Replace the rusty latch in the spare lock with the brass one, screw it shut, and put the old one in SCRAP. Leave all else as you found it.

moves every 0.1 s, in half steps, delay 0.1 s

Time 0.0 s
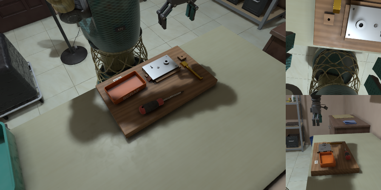C555 R526609415499600500407499463112e413511414

hold
B495500500
B482500500
B468500500
B461500500
B465500500
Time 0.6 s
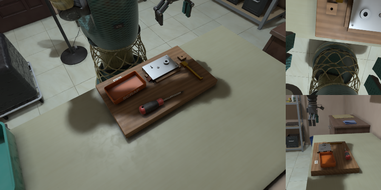C555 R522608424499600500407499463112e410512421

B477500500
hold
hold
hold
hold
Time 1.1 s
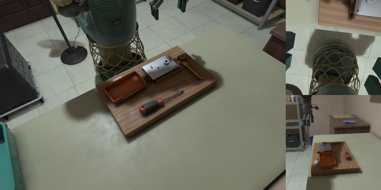C555 R519609431499600500407499463112e406511431

hold
hold
R496502487504506499460
R490502471510514496460
R480506442516526494460
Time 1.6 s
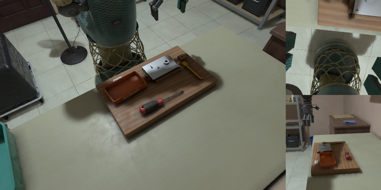C555 R519609430500600502406501466104e406512430

R471510421525538491466e448532442
R468510408529544490500e437544430
R467512401532546490500e435550432
R465516399533546492500e437552436
R467518401533546492500e438554437
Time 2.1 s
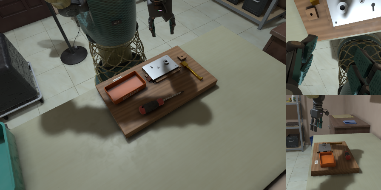C555 R511612406513596525401512506060e391521415

R467518401533544492500e438560440
R467520401534542490500
R465522402535540488500
R465524402535540488500
R468526402536538486500e437578449
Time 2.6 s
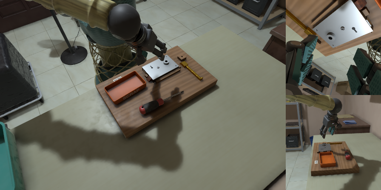C555 R501617379537581545414512549060e374538399

R468530402536536483500e437588449
R468534402537536478500e436594453
R468534405537534475500e436600459
R469536406535530471500e438608461
R472538412533528468500e442612466
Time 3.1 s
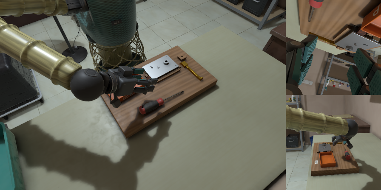C555 R492626352567553552437503577060e357563385

R477536427526524469500e450602475
R482528444520520471500
R489518464514512479500
R495512480508508488500
R502504493502504493500
